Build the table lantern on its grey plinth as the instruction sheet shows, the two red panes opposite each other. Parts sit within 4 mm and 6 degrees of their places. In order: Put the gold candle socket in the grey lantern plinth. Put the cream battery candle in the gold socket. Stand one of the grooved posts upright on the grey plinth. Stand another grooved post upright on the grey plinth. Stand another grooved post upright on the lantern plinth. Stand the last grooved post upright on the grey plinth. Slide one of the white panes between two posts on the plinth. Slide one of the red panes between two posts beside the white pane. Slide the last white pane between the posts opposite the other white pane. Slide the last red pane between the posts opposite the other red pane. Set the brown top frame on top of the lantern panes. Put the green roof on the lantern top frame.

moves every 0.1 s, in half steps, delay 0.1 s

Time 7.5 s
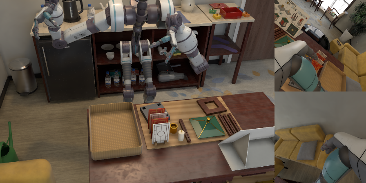C538 R363695651546557432411529465119t521486652i530630654m506630655e348758747 L538712613425548455437469571085t521514652i522371653m508446593e619772682

L533560453497502495500t500492501i500512501e551514552
L539570447497504495500t500491501i500511500e533532555
L540578438495504493500t500490500i500510500e527534557
L542578437494504492500t500490500i500510500e512542553
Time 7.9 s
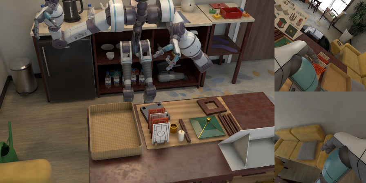C538 R363695651546557432411529465119t521486652i530630654m506630655e348758747 L544724604426550455437472573067t522504653i522388655m508446593e628774691

L542580437493504490500t500490500i500510500e502544549
L542582437492504488500t500490500i500505500e505538545
L543582436492504488500t500489500i500505500e511526541
L542582437492504488500t500498500e512520535
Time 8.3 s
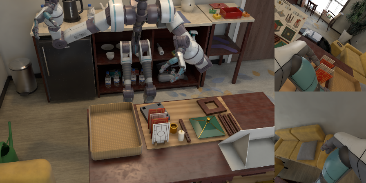C538 R363695651546557432411529465119t521486652i530630654m506630655e348758747 L552740591428553456439480576049t522491653i522398655m508446593e631781701

L542580437492504488500t500492500i500512499m500500497e510516532
L542580437492504488500t500499500i500501500m500499500e507514527
L542582437493504490500t500496500m500500501e504514524
L538586439493504490500e502514518
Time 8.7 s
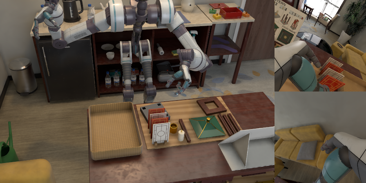C538 R363695651546557432411529465119t521486652i530630654m506630655e348758747 L560756579430557456440489579040t522485653i522404654m508445592e633784707

L540586441493502490500e500512514
L536586443493502490500
L532582451493502493500
L525580459494502495500
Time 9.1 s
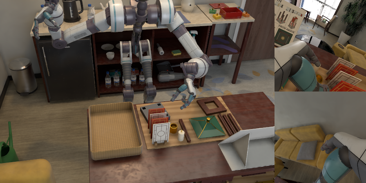C538 R363695651546557432411529465119t521486652i530630654m506630655e348758747 L568773567433559456442496581040t522484653i522401655m508446593e633786709

L518570473497502495500
L510554483497502495500
L505532494
hold
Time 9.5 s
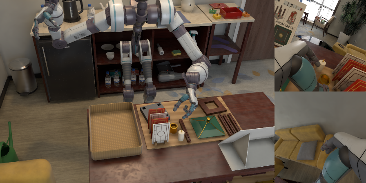C538 R363695651546557432411529465119t521486652i530630654m506630655e348758747 L571785562434560455444500583040t522484653i522401655m508446593e631788711

L500500500500498500500
hold
hold
L489508488500492500500
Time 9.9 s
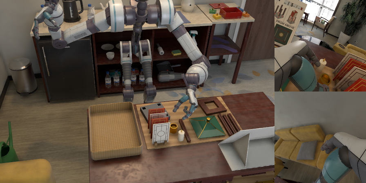C538 R363695651546557432411529465119t521486652i530630654m506630655e348758747 L571786562434560455443500582040t522484653i522401655m508446593e631789711

L476516475500484500500e458520481
L463526467500478500500
L462528466502472499500
L462538470502470499500
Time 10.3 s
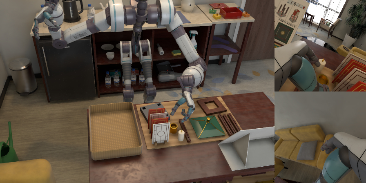C538 R363695651546557432411529465119t521486652i530630654m506630655e348758747 L567789557439560448435500576040t522484653i522401655m508446593e624792708

L469544473499474498500t500499500i500502500
L481546484499484498500i500501500
L493542493500492500500t500493500i500507500m500500498
L500526500t500498500i500502500m500500499
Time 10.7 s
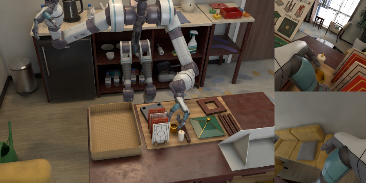C538 R363695651546558432411529465119t521486652i530630654m506630655e348758747 L562798552448561440424500565038t522483653i522402655m508446593e609800705

Lt500495500i500505500
Lt500501500i500498500m500500501
Lt499500500i500501500
Lt500497500
Lt500495500i499500500
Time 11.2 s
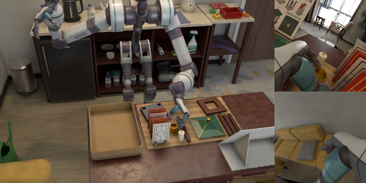C538 R363695651546557432411529465119t521486652i530630654m506630655e348758747 L562800552448561440424500565034t521479653i522405655m508446592e607801706

Lt500495500
Lt500496500
Lt500496500
Lt500496500
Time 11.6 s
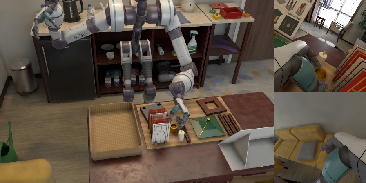C538 R363695651546557432411529465119t521486652i530630654m506630655e348758747 L562800552448561440424500565028t522473653i521405655m509446593e607801706

Lt500496500
Lt500496500
Lt500497499i501505499
Lt500492498i501512499m500500497
Lt501485496i502518497m500501496
L500496500t501484496i502517497m500500496
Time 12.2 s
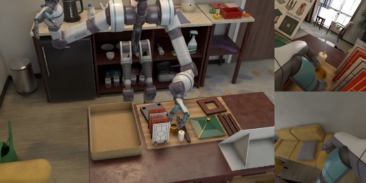C538 R363695651546557432411529465119t521486652i530630654m506630655e348758747 L562800552448561440424500565023t522470653i522407654m509446592e607801706

L500484500t501483496i502518497m500500496e510492493
L500468500m500500496
L502460499t502483496m500500496
L500462500m500500496
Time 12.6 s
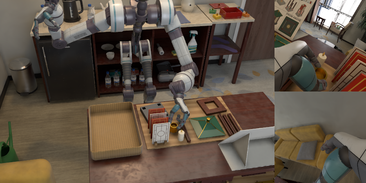C538 R363695651546557432411529465119t521486652i530630654m506630655e348758747 L562798552449561440424500565022t521469653i522408655m509446586e609800705

L500476500
Li502517497m500500496
hold
hold
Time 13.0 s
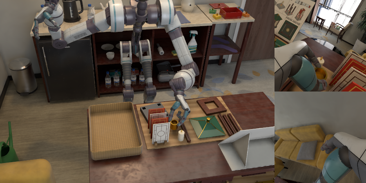C538 R363695651546557432411529465119t521486652i530630654m506630655e348758747 L562793552448561440424500565022t521469653i522408655m509446582e609799704

L500480500m500498498
L500458500500502500500
L500432500500504500500e517476479
L499420503500504500500e521468474
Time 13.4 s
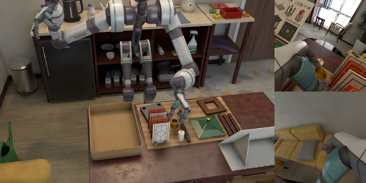C538 R363695651546557432411529465119t521486652i530630654m506630655e348758747 L562789552448561440424500565023t521469653i522408655m509444578e609798702

L496402505500506500500e522464468
L492394510500506500500e518462466
L486390519500508500500e519462468
L478392532500508500500e515464473
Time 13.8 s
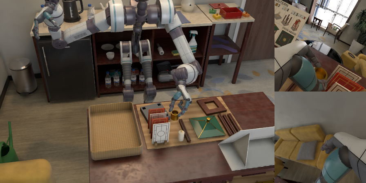C538 R363695651546557432411529465119t521486652i530630654m506630655e348758747 L561771553446561442426500568023t521469653i522408655m509444578e613791696

L464406549502510499500e511474480
L451424563502510499500e505486489
L440454578500510500500e502504503
L434482584500510500500e500518517
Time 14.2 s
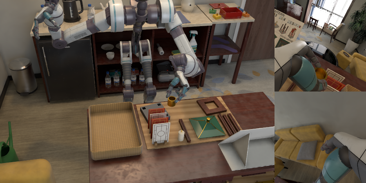C538 R363695651546557432411529465119t521486652i530630654m506630655e348758747 L555752562443561445430500572023t521469653i522408655m509444578e615786692

L434516587500510500500e496532532
L438540579501510502500e493540543
L449574567501510502500e496548558
L459592550500510500500e499548566
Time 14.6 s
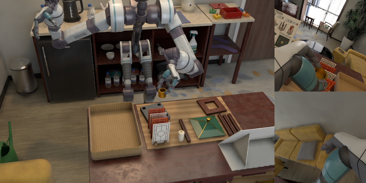C538 R363695651546557432411529465119t521486652i530630654m506630655e348758747 L542753579440561448435500576023t521469653i522408655m509444578e615791698

L474602533500508500500e503544568
L485598520501506502500e504536563
L494590512501506502500
L496574505
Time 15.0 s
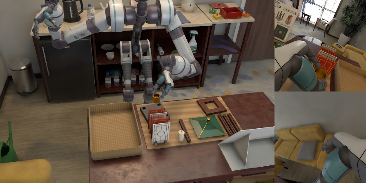C538 R363695651546557432411529465119t521486652i530630654m506630655e348758747 L536772587437561452439500579023t521469653i522408655m509444578e615800711

L499556503500504500500
L500542500
L502528499t503483496
L500520500
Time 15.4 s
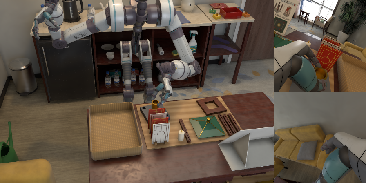C538 R363695651546557432411529465119t521486652i530630654m506630655e348758747 L535784588436561454441500581023t521469653i522408655m509444578e615804718

L500514500e505500504
L500512500
L502510499
L501512502
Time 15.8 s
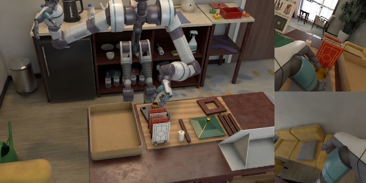C538 R363695651546557432411529465119t521486652i530630654m506630655e348758747 L535787588436561453441500581023t522469653i522408655m509444578e615805719

hold
hold
hold
hold
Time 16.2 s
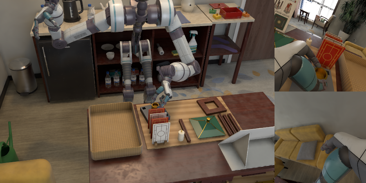C538 R363695651546557432411529465119t521486652i530630654m506630655e348758747 L535789588436561454441499581023t522469653i522408655m509444578e615805720

L498502501501500497500
L498506501
L498512501
L500516500
L500516500
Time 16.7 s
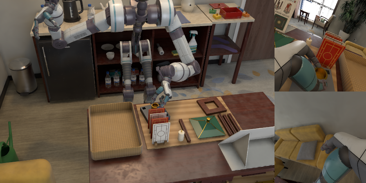C538 R363695651546557432411529465119t521486652i530630654m506630655e348758747 L535790588436562454441500581023t522469653i522408655m509444578e615805720

L502514499
L501516502
L501516502
L500520500
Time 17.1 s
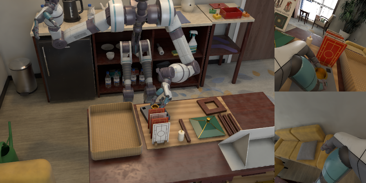C538 R363695651546557432411529465119t521486652i530630654m506630655e348758747 L535793588436562454441500581023t523469653i522408655m509444578e615806722

L500518500
L500518500
L500514500
hold
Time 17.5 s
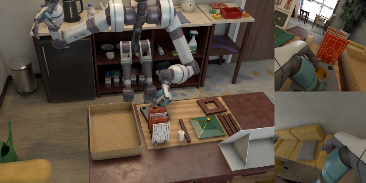C538 R363695651546557432411529465119t521486652i530630654m506630655e348758747 L535797588436562454441500581023t523469653i522408655m509444578e614807724

hold
hold
Lt501487497i502513498
Lt500496499i500504499
L500498500t500501500i500499500
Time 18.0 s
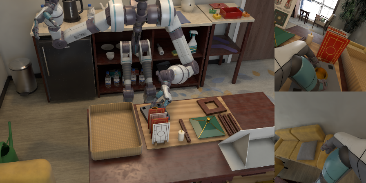C538 R363695651546557432411529465119t521486652i530630654m506630655e348758747 L535798588436562454441500581023t523469653i522408655m509444578e614808724

hold
L500496500i500499500
L500490500t500501500
L500470500t501503500i500497500e510488483
